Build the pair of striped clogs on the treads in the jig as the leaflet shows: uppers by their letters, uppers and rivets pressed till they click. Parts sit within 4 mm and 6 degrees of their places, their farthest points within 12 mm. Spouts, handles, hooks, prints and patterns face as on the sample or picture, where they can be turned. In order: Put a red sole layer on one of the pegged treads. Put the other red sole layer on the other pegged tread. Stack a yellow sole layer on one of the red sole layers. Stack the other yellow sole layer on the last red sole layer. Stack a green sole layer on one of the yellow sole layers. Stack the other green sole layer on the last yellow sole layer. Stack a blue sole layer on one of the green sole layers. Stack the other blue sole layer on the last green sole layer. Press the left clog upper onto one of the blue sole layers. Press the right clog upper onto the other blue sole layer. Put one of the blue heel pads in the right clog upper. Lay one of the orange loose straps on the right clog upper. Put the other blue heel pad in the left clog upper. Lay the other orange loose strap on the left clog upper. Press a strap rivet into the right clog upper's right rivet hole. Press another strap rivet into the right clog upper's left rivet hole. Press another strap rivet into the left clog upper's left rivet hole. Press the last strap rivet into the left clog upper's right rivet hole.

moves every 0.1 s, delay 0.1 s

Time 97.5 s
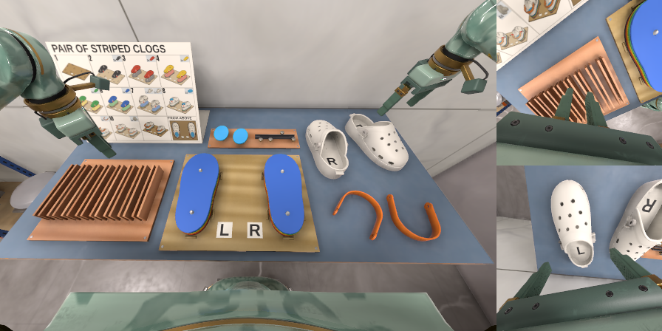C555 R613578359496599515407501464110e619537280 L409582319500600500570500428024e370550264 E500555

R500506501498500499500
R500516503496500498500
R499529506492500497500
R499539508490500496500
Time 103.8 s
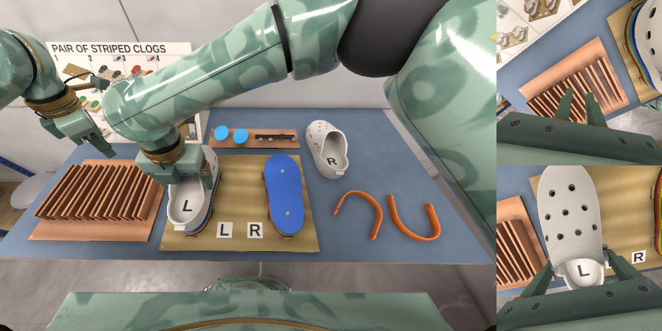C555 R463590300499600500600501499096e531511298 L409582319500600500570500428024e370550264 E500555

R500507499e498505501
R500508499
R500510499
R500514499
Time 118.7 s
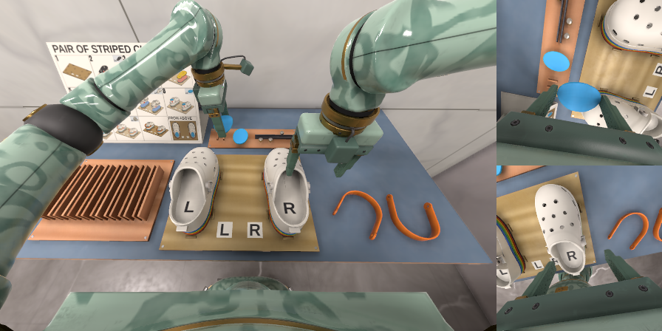C555 R539574298499600496600501496070e610506281 L481582344511599499498499400078e420550304 E500555

R553518496501505499463 L500499498
R552519495501505499500 L504498493
R552519494501505499500 L511498486500500501500
R552518493501505499500 L520497476499500502500
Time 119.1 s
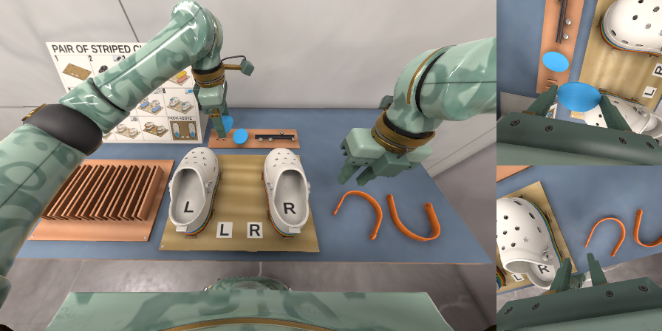C555 R562582296498600498599501488030e628518263 L482581342511599499498499400078e420549304 E500555

R553518492501505499500 L527495466499500502500
R552518491501505499500 L531494460499500502500
R552519490501506499500 L533495458499500502500
R550520491501505499500 L533495459499500502500
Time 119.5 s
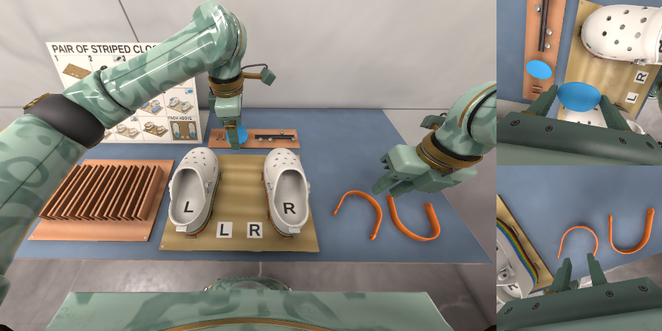C555 R581588293498600500598502482030e636530245 L493580329508600498498498400078e424545306 E500555

R545520491501504499500 L533494458498500502500e527489504
R528520494500503499500 L533494458498500502500
R510518497 L533495459499501502500
R502511500 L532495460499500502500
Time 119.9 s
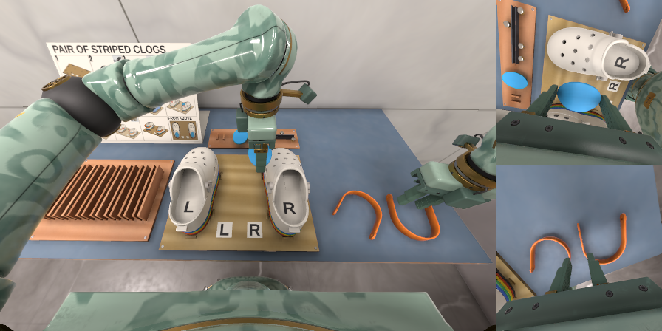C555 R599598290498600500597502475030e637541228 L509577308504600497498497400078e439538308 E500555

L532496459498500502500
R500500499 L528505464e534499496
L522515472499500501500e526512496
L512524484
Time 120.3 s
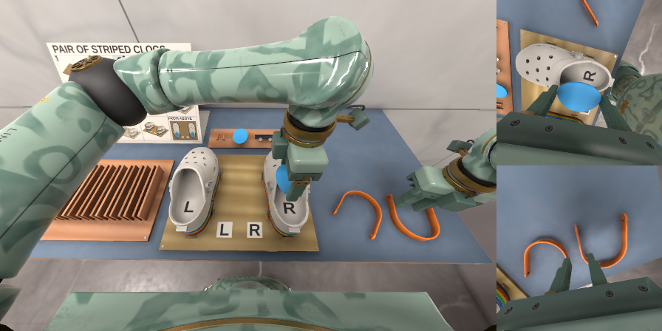C555 R599600290498600500597502475030e637541228 L522578292501600495498495400078e453536307 E500555

L504529494
L501525498
L500518499
L500510500
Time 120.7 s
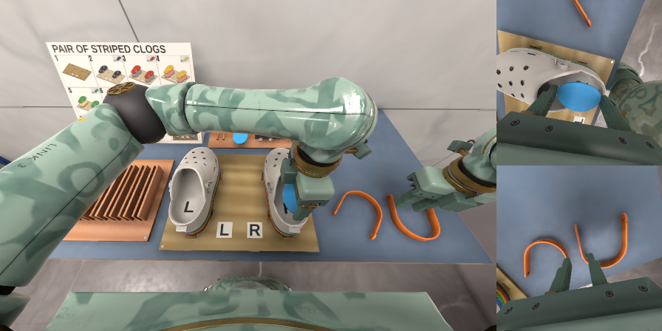C555 R599600290499600500597502475030e637541228 L525589289500600494499494400078e455544306 E500555

hold
hold
hold
hold
L499503501
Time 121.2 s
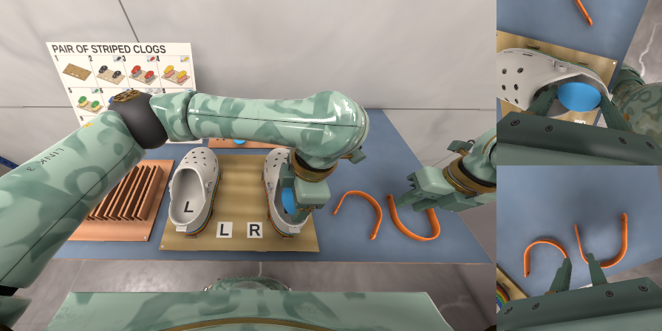C555 R599600290498600500597502475030e637541228 L525591289500600494499494400078e455545306 E500555

L498507502
L498510502
L499511501e499513498
L500511500
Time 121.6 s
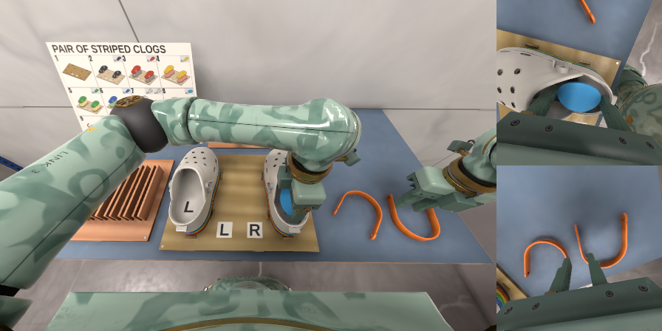C555 R599600290498600500597502475030e637541228 L524595290500600494499494400078e454549305 E500555

L500509499501500500504
L500506499
hold
hold
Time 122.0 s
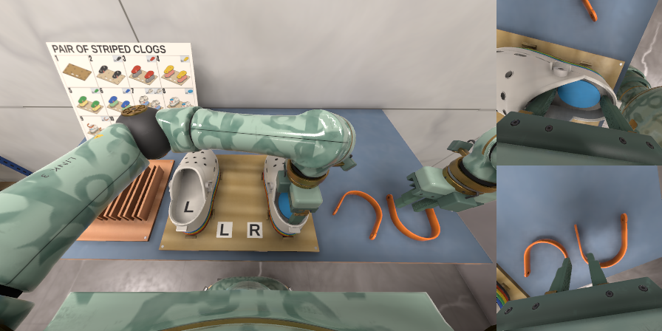C555 R599600290498600500597502475030e637541228 L524598290500600495499495400082e454551305 E500555

L500501499500500500500
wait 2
L499498499
L499495499
L500492499
L500492499
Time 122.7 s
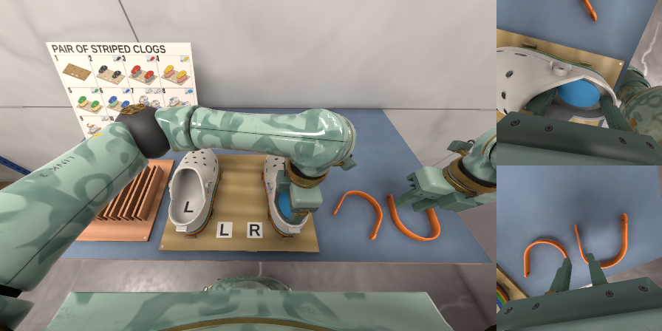C555 R599600290498600500597502475030e637541228 L524596290500600495499495400082e454550305 E500555

L500495500
hold
hold
L500499499500500500460
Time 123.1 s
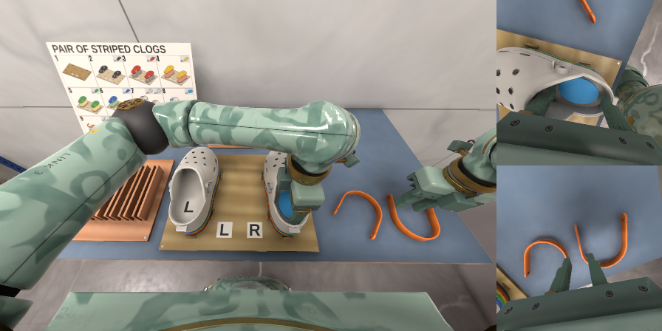C555 R599600290498600500597502475030e637541228 L524595290500600495498495400082e454549305 E500555

L500499499500500500460
L500500500500500500460
L500500500500500500460
L499500499500500500464
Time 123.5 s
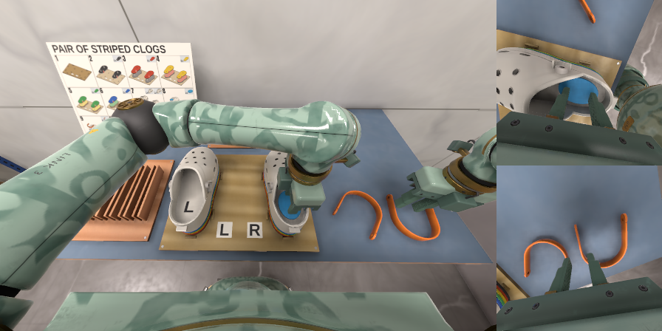C555 R599600290498600500597502475030e637541228 L524595290500600495498495400021e454549305 E500555

hold
hold
hold
L500500501
L500500505503500500500
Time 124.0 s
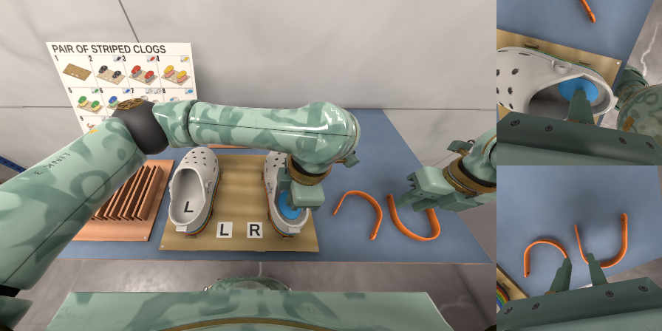C555 R599600290498600500597502475030e637541228 L524595290500600495498495400000e454549305 E500555

L500501511507500500500
L500502519511500500500
L500503525513500500500e500503500
L500504524513500500500
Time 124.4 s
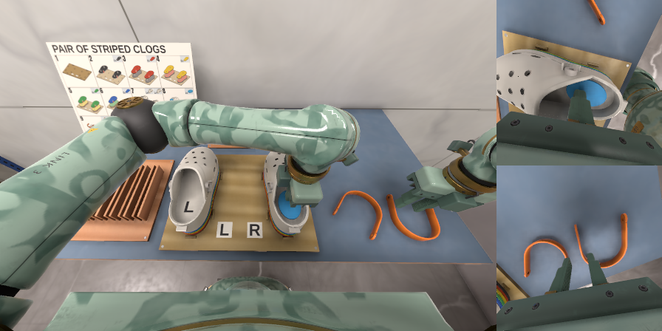C555 R599600290498600500597502475030e637541228 L524595296500600507498507400000e454548305 E500555

L500505519511500499500
L500506510507500499500
L500507502
L500504497
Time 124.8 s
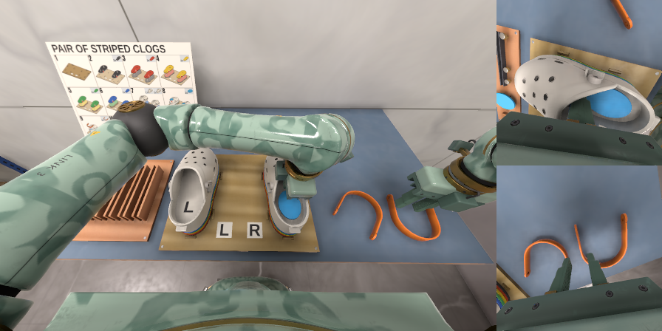C555 R599600290498600500597502475030e637541228 L524598303501598520499520402000e453550305 E500555

L500501494
L500499493
L500499494
hold
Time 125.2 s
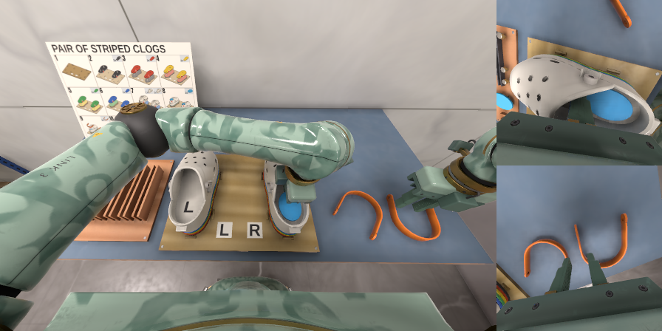C555 R599600290498600500597502475030e637541228 L524599301501598520499520402000e454550305 E500555

L499499498
L499494499499500500500
L500486499497500500500
L500474496495500500500
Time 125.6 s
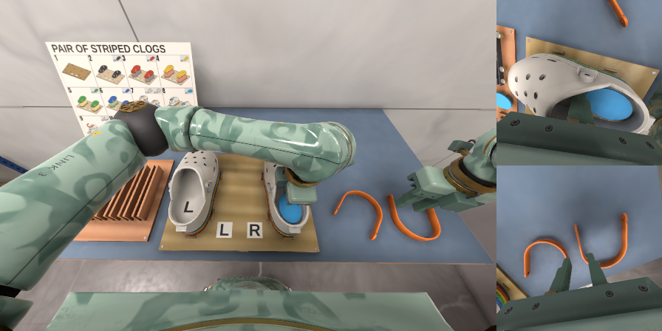C555 R599600290498600500597502475030e637541228 L524597300501598519499519402000e454547305 E500555

L500464494495500500500e500473503
L497457501496500501500e498469502
L492458513498501501540e493471502
L485474529498502500540e483488503
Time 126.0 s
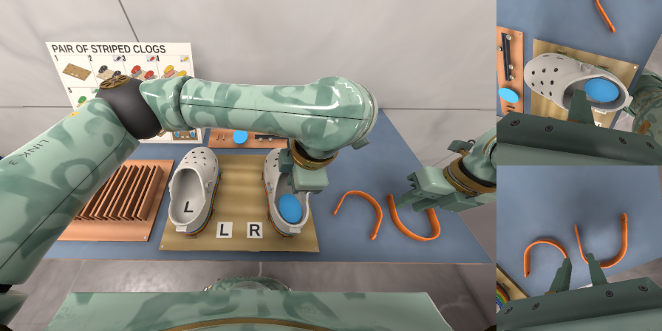C555 R599600290498600500597502475030e637541228 L523581301501599513498513401000e452535307 E500555

L479493541497503500540e477506504
L476502546497503500540e478514503
L476504546498503501540e482515501
L476505546498503501531e487513500
